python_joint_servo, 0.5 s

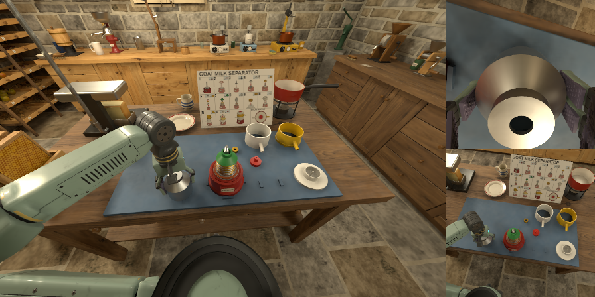R joints -91 100 77 133 74 93 121, 537 128 64, 0 0 -100, -26 96 0, 89. Torso joints 617. Base. Head -5 45. Camera 237 -7 529, 70 -6 -71, -9 -100 0
arm.servo_j([-1.583, 1.744, 1.343, 2.326, 1.287, 1.618, 2.104])
arm.gripper.move(0.089)
torso.move(0.617)
base.move(0.000, 0.000, 0.000)
head.move(-0.086, 0.785)

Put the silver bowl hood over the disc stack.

arm.servo_j([-1.495, 1.887, 1.134, 2.224, 1.051, 1.704, 2.039])
arm.gripper.move(0.079)
